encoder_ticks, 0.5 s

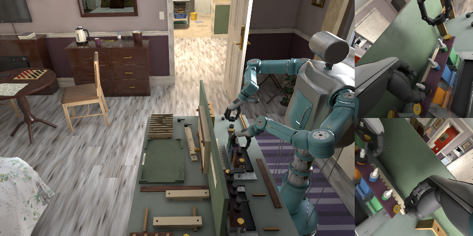R joints 83 34 -93 111 44 -70 70, 484 -80 215, 0 0 -100, 97 26 0, 29, tips 15 24 124, 21 69 125, 4 68 125. L joints 78 49 -93 111 50 -51 45, 482 149 180, 0 -1 -100, -87 49 0, 50, tips 15 -14 124, 21 -79 126, 4 -79 125. Torso joints 419. Base. Camera 819 1215 1050, 1 -84 -54, -100 0 -2
2991,2435,992,3313,2551,1249,2848,29,15,24,124,21,69,125,4,68,125,2934,2601,993,3309,2615,1467,2561,50,15,-14,124,21,-79,126,4,-79,125,419,0,0,2048

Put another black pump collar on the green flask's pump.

2978,2301,985,3239,2525,1214,2901,15,16,35,122,20,61,123,4,66,124,2935,2602,994,3311,2617,1466,2561,50,16,-14,124,21,-79,126,4,-79,125,418,0,0,2048
